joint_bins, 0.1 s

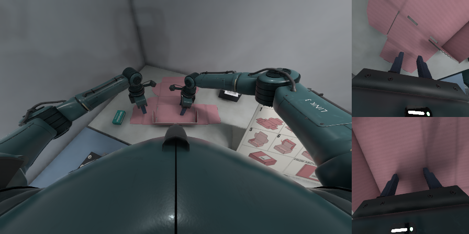R joints 76 11 -109 59 98 -56 -46, 534 -36 16, 0 20 -98, 100 2 0, 66. L joints 54 31 -65 82 60 -91 -22, 501 180 56, -1 1 -100, -92 -40 1, 35. Torso joints 453. Base. Head 0 56. Camera 97 0 569, 56 0 -83, 0 -100 0

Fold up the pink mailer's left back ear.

128 128 128 128 128 128 128 152 130 122 133 114 124 127 152 0 128 128 128 128 128 128
